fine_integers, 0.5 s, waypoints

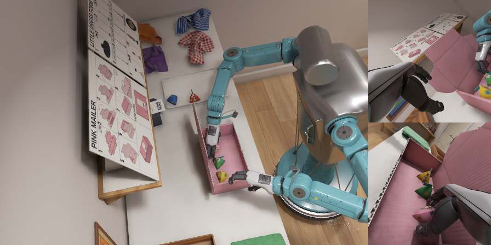R 578 20 803, 0 0 -100, 48 88 0, 65, tips 15 7 124, 21 87 126, 4 87 125. L 527 309 992, 52 -24 -82, -74 35 -57, 66, tips 15 -7 125, 21 -87 126, 4 -87 125. Base. Camera 681 882 2213, 1 -59 -80, -98 15 -12
57810,2000,80329,-7783,-30423,-45,6511,1467,678,12441,2112,8694,12572,444,8684,12541,52721,30884,99228,-14607,22995,-7203,6574,1536,-659,12465,2121,-8732,12556,423,-8735,12515,0,0,0

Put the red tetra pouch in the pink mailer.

57239,503,89079,-7785,-30424,-49,6556,1472,662,12440,2107,8719,12571,451,8665,12539,52770,30836,99257,-14608,22977,-7146,6622,1551,-626,12465,2111,-8747,12543,418,-8717,12541,67,-33,2
